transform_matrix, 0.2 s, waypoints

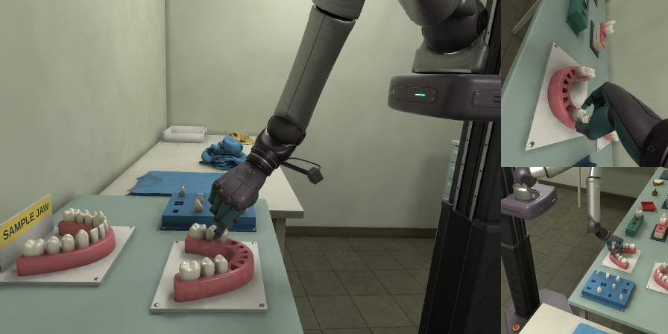R 533 121 64, 40 -21 -89, 46 89 0, 15, tips 14 25 124, 15 66 125, 6 45 63, -10 42 56, -22 42 50. Base. Camera 529 755 352, -7 -97 -24, -100 6 4
matrix: -0.793 0.461 0.399 0.533 0.412 0.888 -0.207 0.121 -0.450 0.000 -0.893 0.064; gripper: 0.015; thumb: 0.014 0.025 0.124; index: 0.015 0.066 0.125; middle: 0.006 0.045 0.063; ring: -0.010 0.042 0.056; little: -0.022 0.042 0.050
base: 0.000 0.000 0.000

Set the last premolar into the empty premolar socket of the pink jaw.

matrix: -0.736 0.567 0.369 0.533 0.506 0.824 -0.256 0.096 -0.449 -0.002 -0.893 0.094; gripper: 0.021; thumb: 0.015 0.021 0.124; index: 0.015 0.072 0.126; middle: 0.006 0.042 0.069; ring: -0.010 0.041 0.061; little: -0.022 0.040 0.055
